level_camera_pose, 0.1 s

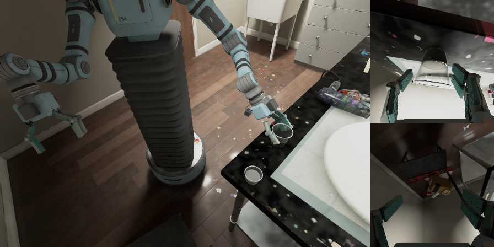R -409 404 324, 27 86 -43, 95 -16 28, 120. L 300 582 442, 51 66 -55, 65 12 75, 86. Camera 637, -8 74 67, 99 11 0
R398601331527586457595484528120 L575645361551566445565512575086

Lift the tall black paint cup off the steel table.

R402601329535579450591482537120 L575644360551566445565512575062
